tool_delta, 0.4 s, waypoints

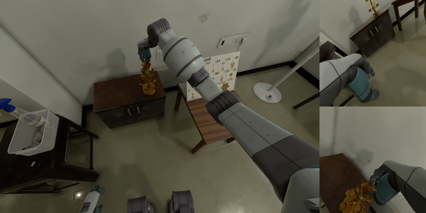R -88 506 667, 0 100 1, -58 -1 82, 15, tips 22 41 152, 34 77 155, 9 76 154. L -340 878 -87, 0 100 -1, 12 -1 -99, 45, tips 21 -25 153, 30 -91 154, 6 -91 154. Base. Head -7 58. Camera 1215, 0 85 53, 100 0 0

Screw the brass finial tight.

R500500510500500504486t504530488i497482494m499484492 L500501500500501499501t500500500 B500500500 E501500
